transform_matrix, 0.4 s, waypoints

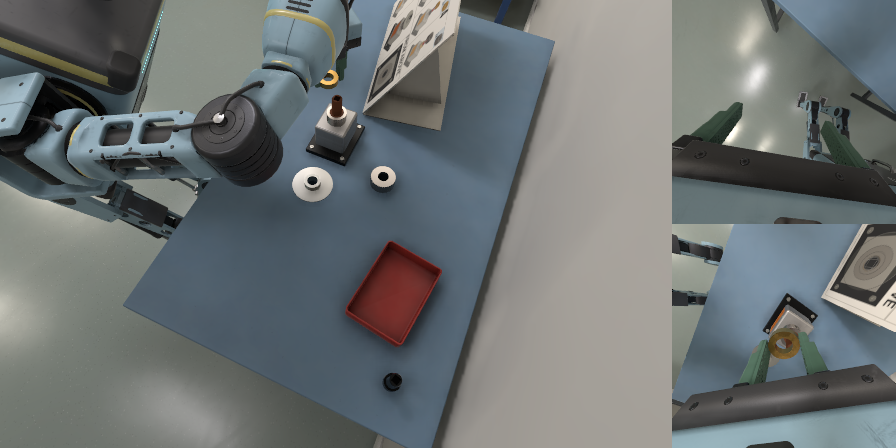R 500 -8 1024, 0 0 -100, 91 42 0, 40. L 301 384 1082, 0 0 -100, 0 -100 0, 110. Base. Camera 526 -622 1616, 0 44 -90, 100 3 2
right matrix: -0.421 0.907 -0.002 0.500 0.907 0.421 0.003 -0.008 0.004 -0.001 -1.000 1.024; gripper: 0.040
left matrix: 1.000 0.001 0.000 0.301 0.001 -1.000 0.001 0.384 0.000 -0.001 -1.000 1.082; gripper: 0.110
base: 0.000 0.000 0.000

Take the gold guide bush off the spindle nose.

right matrix: 0.257 0.967 -0.006 0.449 0.967 -0.257 0.003 0.048 0.001 -0.007 -1.000 0.969; gripper: 0.032
left matrix: 1.000 0.001 0.000 0.301 0.001 -1.000 0.000 0.384 0.000 0.000 -1.000 1.082
